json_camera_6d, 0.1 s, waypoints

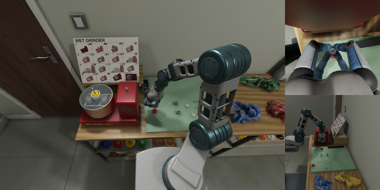R 39 54 796, -31 58 75, 73 -36 58, 15, tips 0 -16 155, 17 0 156, 0 18 156, -18 0 156. Base. Camera 775, 0 -62 -79
{"arm": {"position": [0.039, 0.054, 0.796], "rotation": [-0.605, -0.731, 0.314, 0.732, -0.357, 0.580], "gripper": 0.015, "thumb": [0.000, -0.016, 0.155], "index": [0.017, 0.000, 0.156], "middle": [0.000, 0.018, 0.156], "ring": [-0.018, 0.000, 0.156]}, "base": [0.000, 0.000, 0.000]}

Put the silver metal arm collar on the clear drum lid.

{"arm": {"position": [0.036, 0.030, 0.766], "rotation": [-0.386, -0.819, 0.425, 0.874, -0.177, 0.453], "gripper": 0.000, "thumb": [0.000, 0.001, 0.145], "index": [-0.013, 0.000, 0.136], "middle": [0.000, -0.014, 0.134], "ring": [0.013, 0.000, 0.135]}, "base": [0.000, 0.000, 0.001]}
